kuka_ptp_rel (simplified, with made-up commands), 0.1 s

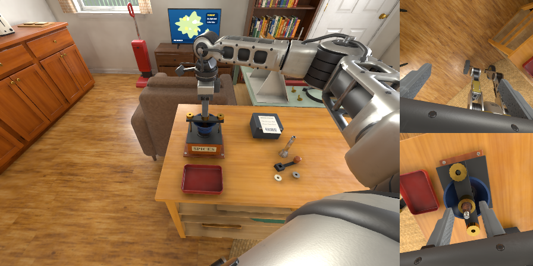R joints 88 46 -89 84 -91 90 -22, 509 -257 211, -1 0 -100, 87 -49 -1, 42. L joints -26 136 38 95 131 -90 30, 417 287 427, 0 0 -100, 0 -100 0, 110. Torso joints 455. Base. Head -27 46. Camera 112 -37 550, 62 -31 -72, -45 -89 0

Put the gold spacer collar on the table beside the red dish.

R: PTP_REL {A1 -0.77, A2 0.02, A3 -0.24, A4 -0.07, A5 -0.44, A6 -0.87, A7 -0.06}
L: PTP_REL {A1 0.02, A2 0.06, A3 0.03, A4 0.03, A5 0.03, A6 0.00, A7 0.06}
